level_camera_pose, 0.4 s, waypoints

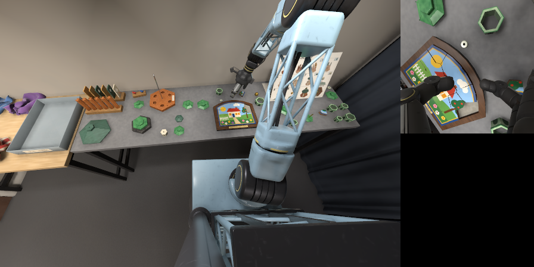R 242 716 680, -26 96 -15, 51 26 82, 46, tips 0 -36 158, 30 123 158, 0 33 160, -30 124 157. Base. Head -2 63. Camera 804, 0 89 45, 100 0 0
R561679420474596485551526582046t500500500i500500500m500500500r500500500 B500500500 E500500

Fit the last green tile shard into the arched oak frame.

R564680424486598486520516597039t500504499i500501499m500496500r500500501 E501500
